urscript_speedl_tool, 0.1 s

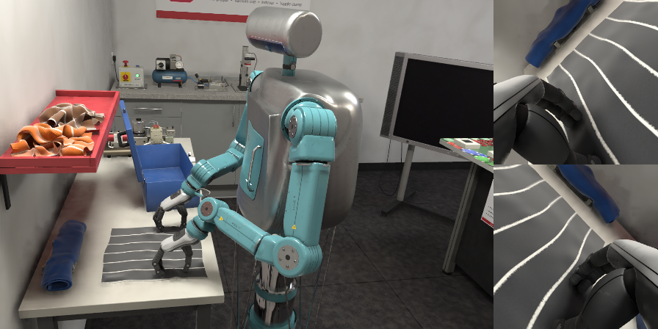R -207 753 1266, -1 100 0, -98 -1 -18, 50, tips 14 14 124, 21 79 126, 4 79 125. L -163 753 1034, -2 100 -1, 98 2 18, 50, tips 14 -14 124, 21 -80 126, 4 -79 125. Base. Camera 768, 2 37 93, 100 -6 0

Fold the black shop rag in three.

speedl(in_tool([0.002, 0.003, -0.006, 0.00, 0.00, 0.00]), a=5) # right
rq_move(127) # right
set_thumb([-0.001, 0.025, -0.002]) # right
set_index([-0.001, -0.026, 0.000]) # right
set_middle([-0.002, -0.027, -0.003]) # right
speedl(in_tool([-0.001, -0.006, -0.004, 0.00, 0.00, 0.00]), a=5) # left
rq_move(127) # left
set_thumb([0.001, -0.026, 0.000]) # left
set_index([0.000, 0.024, 0.000]) # left
set_middle([0.000, 0.020, -0.001]) # left
set_base([0.000, 0.000, 0.00])
